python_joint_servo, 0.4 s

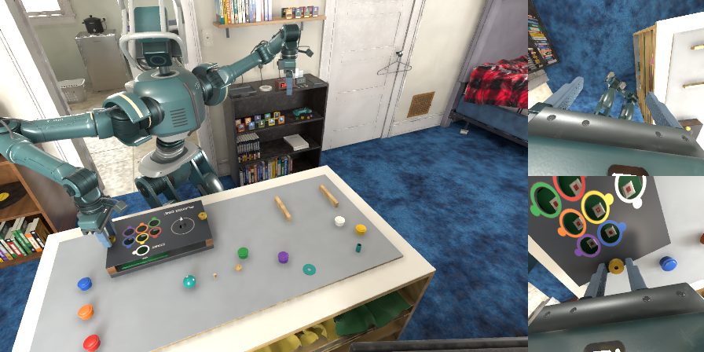R joints 73 120 -85 128 -89 76 -28, 212 -483 939, 1 1 -100, 59 -80 0, 34. L joints 128 69 -97 106 112 -113 71, 370 347 1172, 0 0 -100, 50 -86 0, 110. Torso joints 399. Base. Camera 923 -722 1573, -44 68 -58, 85 53 -2
right.servo_j([1.267, 2.093, -1.489, 2.237, -1.560, 1.328, -0.488])
right.gripper.move(0.034)
left.servo_j([2.240, 1.207, -1.691, 1.854, 1.960, -1.979, 1.241])
left.gripper.move(0.110)
torso.move(0.399)
base.move(0.000, 0.000, 0.000)

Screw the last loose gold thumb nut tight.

right.servo_j([1.294, 2.093, -1.509, 2.238, -1.569, 1.338, -1.342])
left.servo_j([2.239, 1.208, -1.691, 1.855, 1.960, -1.978, 1.242])
